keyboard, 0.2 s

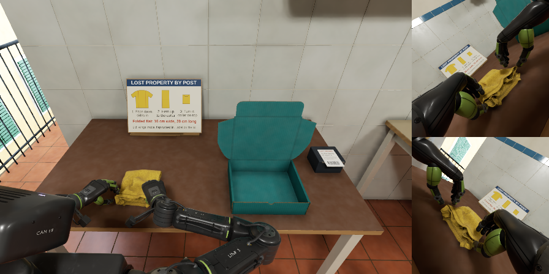R -224 711 568, -22 87 43, -40 -49 78, 22, tips 15 28 124, 21 66 125, 4 65 125, -12 66 122, -27 68 109. L -366 712 571, 23 88 42, -43 48 -77, 20, tips 15 -30 124, 21 -65 125, 4 -65 125, -13 -66 122, -27 -68 109. Base. Camera 1572, 0 60 80, 100 1 0

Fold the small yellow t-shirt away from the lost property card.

R> d1 r3 L> r3 j1 z2
